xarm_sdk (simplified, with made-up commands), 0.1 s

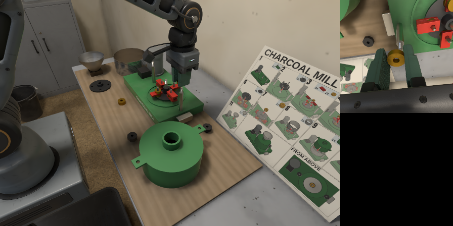R 536 14 189, 0 -1 -100, -2 100 -1, 23. Base. Camera 243 -420 521, 37 64 -67, 87 -50 1
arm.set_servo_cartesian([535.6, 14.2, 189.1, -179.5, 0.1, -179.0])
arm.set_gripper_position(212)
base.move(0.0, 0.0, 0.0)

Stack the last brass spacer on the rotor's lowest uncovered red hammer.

arm.set_servo_cartesian([558.5, 70.4, 172.0, -179.8, 0.3, -179.0])
arm.set_gripper_position(4)
base.move(0.1, 0.0, 0.0)
